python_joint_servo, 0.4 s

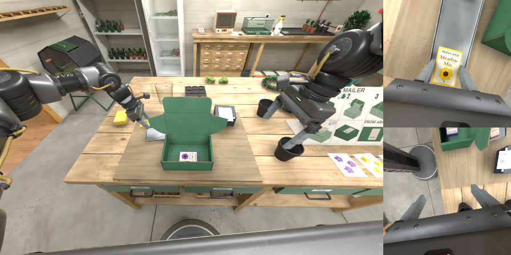R joints 145 53 -118 134 -67 37 84, 371 -286 287, 0 21 -98, 100 0 0, 110. L joints 98 28 -110 76 -59 23 57, 629 193 92, 3 -34 -94, -100 -7 0, 55. Torso joints 743. Base. Camera 130 -6 578, 67 -5 -74, -7 -100 0
right.servo_j([2.533, 0.933, -2.061, 2.344, -1.176, 0.643, 1.459])
right.gripper.move(0.110)
left.servo_j([1.719, 0.488, -1.919, 1.328, -1.031, 0.393, 0.999])
left.gripper.move(0.055)
torso.move(0.743)
base.move(0.000, 0.000, 0.000)

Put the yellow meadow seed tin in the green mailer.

right.servo_j([2.529, 0.937, -2.064, 2.347, -1.175, 0.636, 1.457])
left.servo_j([1.780, 0.707, -1.842, 1.854, -1.072, 0.246, 1.221])
left.gripper.move(0.046)
torso.move(0.745)
